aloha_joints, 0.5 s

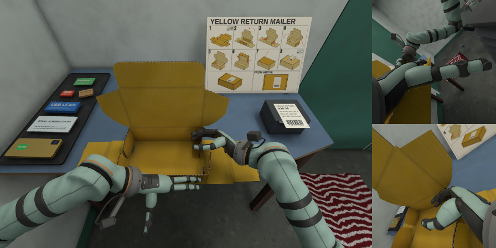R joints 24 21 -14 120 73 -62 94, 482 -25 897, -4 100 -8, 94 1 -33, 42, tips 13 12 104, 18 67 106, 3 67 105. L joints 35 48 -38 133 80 -67 9, 360 43 817, 6 -25 -97, -20 94 -26, 81, tips 92 13 55, 23 -120 82, 5 -129 84. Torso joints 171. Base. Head 0 35. Camera 190 1 1286, 67 0 -74, 0 -100 0
[0.619, 0.831, -0.667, 2.323, 1.402, -1.168, 0.151, 1.00, 0.092, 0.013, 0.055, 0.023, -0.120, 0.082, 0.005, -0.129, 0.084, 0.415, 0.363, -0.238, 2.086, 1.269, -1.083, 1.645, 0.52, 0.013, 0.012, 0.104, 0.018, 0.067, 0.106, 0.003, 0.067, 0.105, 0.171, 0.000, 0.000, 0.000, 0.002, 0.612]

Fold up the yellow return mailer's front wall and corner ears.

[0.643, 0.834, -0.672, 2.312, 1.420, -1.184, 0.162, 1.00, 0.091, 0.013, 0.055, 0.023, -0.120, 0.082, -0.002, -0.125, 0.091, 0.417, 0.365, -0.238, 2.060, 1.292, -1.083, 1.645, 0.57, 0.013, 0.012, 0.104, 0.018, 0.067, 0.105, -0.003, 0.075, 0.105, 0.171, 0.000, 0.000, 0.000, 0.001, 0.612]
